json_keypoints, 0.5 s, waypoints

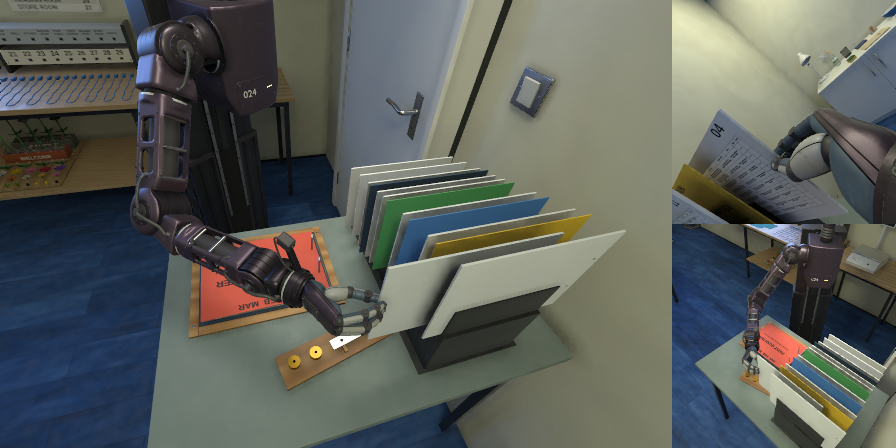R 626 -259 248, 70 71 4, 71 -70 0, 0, tips 12 33 104, 17 45 105, 3 45 105, -11 45 102, -23 42 92. Base. Camera 703 -518 660, -39 61 -70, 81 59 6
{"arm": {"points": [542.1, -344.6, 243.8, 619.3, -252.3, 248.5, 633.5, -266.4, 248.4], "thumb": [12.5, 33.2, 104.1], "index": [17.2, 44.8, 104.8], "middle": [3.1, 45.0, 105.2], "ring": [-10.9, 45.1, 102.3], "little": [-23.1, 41.7, 91.7]}, "base": [0.0, 0.0, 0.000]}

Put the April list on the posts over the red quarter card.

{"arm": {"points": [562.8, -334.3, 234.7, 626.4, -232.0, 247.3, 651.5, -253.0, 248.8], "thumb": [12.4, 26.1, 104.5], "index": [17.3, 52.4, 105.2], "middle": [3.0, 51.7, 104.7], "ring": [-11.0, 52.8, 101.7], "little": [-23.0, 54.9, 91.7]}, "base": [0.0, 0.1, 0.001]}
